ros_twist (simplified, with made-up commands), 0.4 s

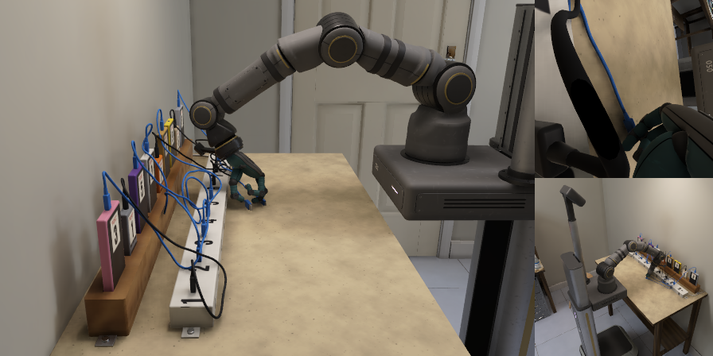R 480 48 830, 3 46 -88, -92 -33 -20, 8, tips 15 25 91, 14 54 92, 5 36 62. Base. Camera 473 1068 1243, -3 -94 -33, -100 3 1

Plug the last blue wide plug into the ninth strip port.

twist: {linear: {x: 0.000, y: 0.000, z: -0.011}, angular: {x: 0.00, y: 0.00, z: 0.00}}
gripper: {position: 0.008}
thumb: {thumb_x: 0.000, thumb_y: 0.000, thumb_z: 0.000}
index: {index_x: 0.000, index_y: 0.000, index_z: 0.000}
middle: {middle_x: 0.000, middle_y: 0.000, middle_z: 0.000}
cmd_vel: {linear: {x: 0.000, y: 0.000}, angular: {z: 0.000}}
